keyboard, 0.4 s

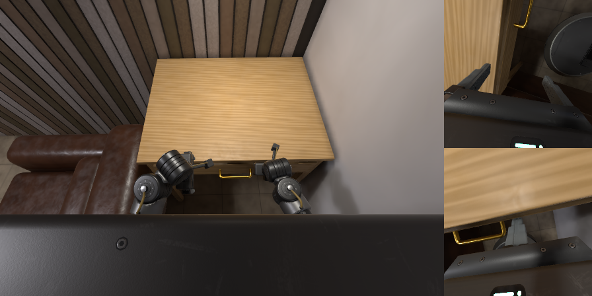R 177 798 324, -4 92 40, 100 3 2, 0. L -112 686 255, 7 96 27, 2 26 -96, 110. Base. Head 0 62. Camera 1578, 0 88 47, 100 0 0

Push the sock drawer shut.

R> d1 w5
